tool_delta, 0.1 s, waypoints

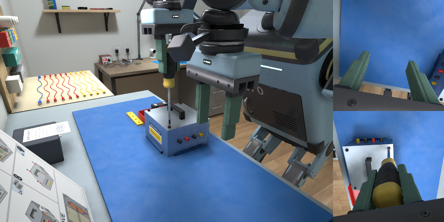R 5 106 500, 2 100 -2, -77 0 -63, 29. L 80 166 322, 0 100 0, -48 0 88, 55. Base. Camera 365, 0 40 92, 100 1 0

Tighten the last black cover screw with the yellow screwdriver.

R500500500502500416471 L500500500500500500500 B500500500
